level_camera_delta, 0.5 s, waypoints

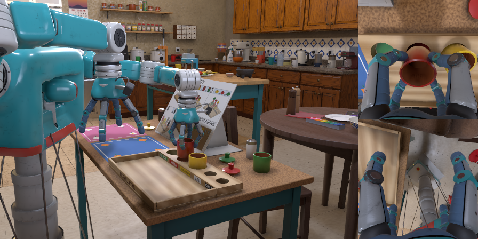R -162 198 786, 1 100 1, -100 1 9, 126, tips 0 -73 123, 72 0 123, 0 72 123, -72 0 123. L 25 322 1086, -1 100 1, 96 1 -29, 52, tips 0 32 123, 32 0 122, 0 -34 123, -33 0 123. Base. Camera 1183, 0 21 98, 100 -1 0

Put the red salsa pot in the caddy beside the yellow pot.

R500500500i500500500m500500500r500500500 L501518501499500501485t500487496i484499495m499517495r517499495
